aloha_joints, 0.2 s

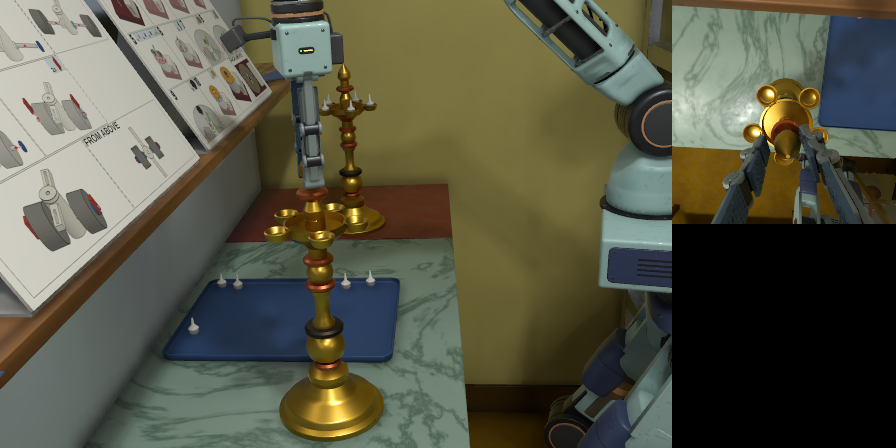R joints -13 41 56 62 -33 91 28, 462 376 378, 1 0 -100, 52 -85 0, 40. Torso joints 365. Base. Camera 110 1185 630, 34 -87 -36, -94 -34 -7
[-0.219, 0.713, 0.977, 1.089, -0.578, 1.590, 0.493, 0.29, 0.365, 0.000, 0.000, 0.000]

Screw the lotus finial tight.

[-0.189, 0.744, 1.059, 1.086, -0.633, 1.612, 0.059, 0.29, 0.365, 0.000, 0.000, 0.000]
